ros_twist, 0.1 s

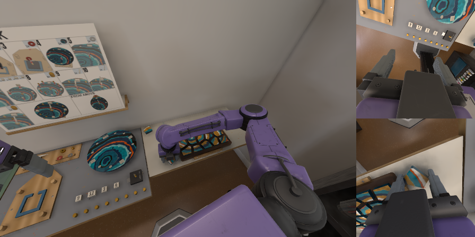R 388 -114 38, 0 0 -100, 29 96 0, 58. L 373 276 312, 0 0 -100, 0 -100 0, 94. Base. Camera 123 -34 630, 62 -30 -72, -43 -90 0

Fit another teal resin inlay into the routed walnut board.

right_twist: {linear: {x: 0.035, y: -0.083, z: 0.048}, angular: {x: 0.02, y: -0.02, z: -0.88}}
right_gripper: {position: 0.049}
left_twist: {linear: {x: 0.000, y: 0.000, z: 0.000}, angular: {x: 0.00, y: 0.00, z: 0.00}}
left_gripper: {position: 0.094}
cmd_vel: {linear: {x: 0.000, y: 0.000}, angular: {z: 0.00}}
